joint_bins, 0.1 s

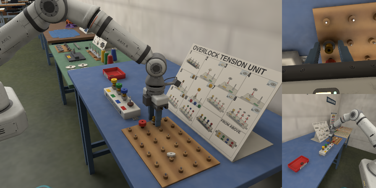R joints 41 52 75 0 54 -30, 558 -426 25, -1 0 -100, -18 -98 0, 41. Torso joints 530. Camera 79 -982 497, 54 72 -44, 80 -60 -1

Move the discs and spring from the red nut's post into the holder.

128 128 128 128 128 128 92 128
